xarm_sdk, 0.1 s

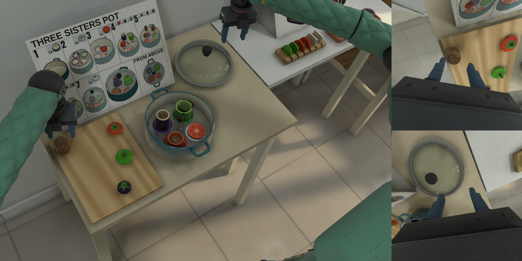R 894 -56 962, 0 0 -100, 2 -100 0, 58. L 670 543 902, 0 0 -100, -17 -98 0, 52. Base. Camera -20 449 1917, 50 -24 -83, -28 -95 10
right.set_servo_cartesian([893.9, -56.0, 961.9, 179.9, 0.1, 0.9])
right.set_gripper_position(450)
left.set_servo_cartesian([669.7, 543.4, 902.1, -179.9, 0.0, -10.0])
left.set_gripper_position(400)
base.move(0.0, 0.0, 0.0)

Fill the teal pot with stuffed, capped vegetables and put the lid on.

left.set_servo_cartesian([669.6, 550.9, 896.2, -179.7, 0.0, -10.0])
